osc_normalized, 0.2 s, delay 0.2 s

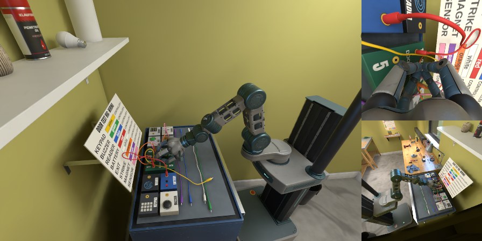R 752 -73 1033, 83 -13 -54, 27 -76 60, 4, tips 0 -11 158, 14 0 155, 0 12 156, -12 0 158. Base. Camera 771 561 1676, -19 -81 -55, -97 23 -1

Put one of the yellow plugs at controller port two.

[-0.002, 0.001, 0.006, 0.000, 0.000, 0.000, 1.00, 0.000, 0.000, 0.000, 0.000, 0.000, 0.000, 0.000, 0.000, 0.000, 0.000, 0.000, 0.000, 0.000, 0.000, 0.000]
